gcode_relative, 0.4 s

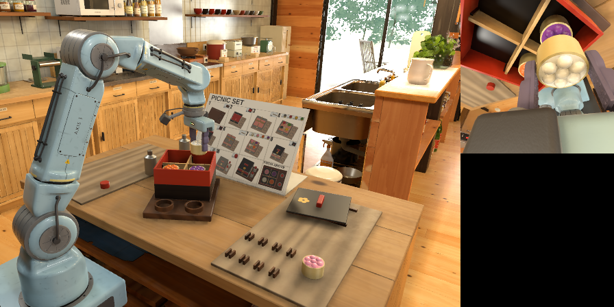R 521 -61 187, 0 0 -100, -27 -96 0, 49. Base. Camera -310 -752 563, 78 52 -36, 56 -83 2

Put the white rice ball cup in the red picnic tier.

G91 G1 X13.6 Y83.9 Z-13.4 A0.3 B0.3 C0.8 S46.9
